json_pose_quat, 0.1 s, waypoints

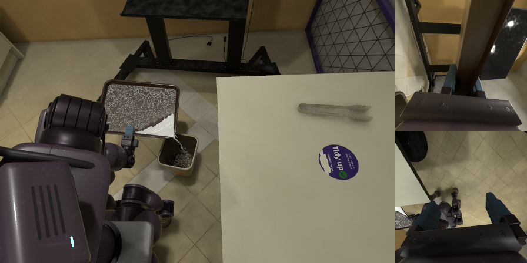R 628 -367 973, 0 1 -100, 0 -100 -1, 94. L 37 564 460, 5 99 15, 12 -15 98, 22. Camera 467 -10 1537, -6 46 -89, 100 1 -7
{"right": {"position": [0.628, -0.367, 0.973], "rotation": [0.003, -1.000, -0.001, 0.002], "gripper": 0.094}, "left": {"position": [0.037, 0.564, 0.460], "rotation": [0.028, -0.060, -0.651, -0.757], "gripper": 0.022}}

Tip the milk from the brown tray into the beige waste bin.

{"right": {"rotation": [-0.001, -1.000, 0.000, -0.001]}, "left": {"position": [0.038, 0.564, 0.465], "rotation": [0.029, -0.060, -0.638, -0.767], "gripper": 0.000}}
